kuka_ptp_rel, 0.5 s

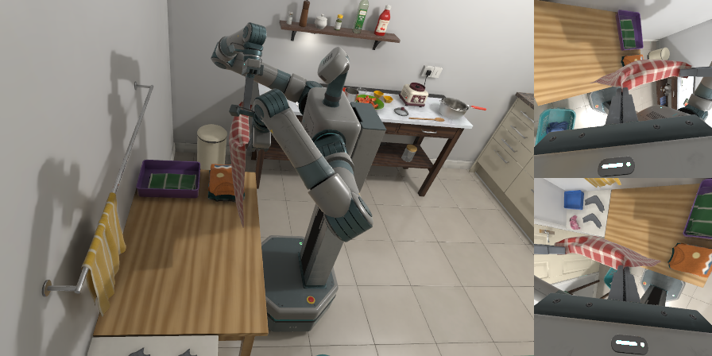R joints 103 14 -48 116 110 -95 -72, 391 70 583, 5 50 -86, 7 -86 -50, 2. L joints 151 74 -107 116 141 -92 55, 381 314 584, 8 -50 -86, 0 -86 51, 2. Torso joints 786. Base. Camera 486 1224 1238, -14 -75 -65, -99 7 13

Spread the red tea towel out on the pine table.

R: PTP_REL {A1 -8.71, A2 2.60, A3 -2.46, A4 6.75, A5 -6.61, A6 3.76, A7 -1.46}
R: GRIP(0.0)
L: PTP_REL {A1 -6.43, A2 6.05, A3 -1.40, A4 6.69, A5 -5.80, A6 6.09, A7 -2.67}
L: GRIP(0.5)
